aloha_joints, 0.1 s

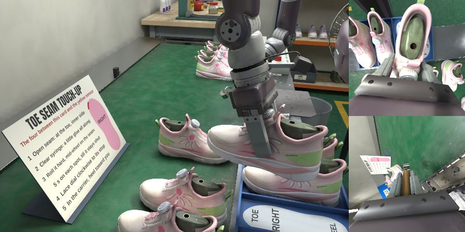R joints 37 43 59 75 -91 -53 -86, 417 -231 127, 49 63 -60, -37 -47 -80, 22. L joints 14 38 14 130 -20 20 0, 245 261 198, -37 4 -93, 11 99 -1, 65. Torso joints 856. Base. Camera 197 795 512, 38 -80 -46, -91 -42 0
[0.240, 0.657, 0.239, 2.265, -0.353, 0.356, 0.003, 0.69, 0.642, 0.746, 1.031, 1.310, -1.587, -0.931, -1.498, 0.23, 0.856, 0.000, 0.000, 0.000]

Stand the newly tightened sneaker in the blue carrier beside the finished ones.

[0.395, 0.636, 0.259, 2.297, -0.310, 0.333, 0.047, 0.58, 0.643, 0.748, 1.030, 1.308, -1.588, -0.933, -1.498, 0.13, 0.857, 0.000, 0.000, 0.000]
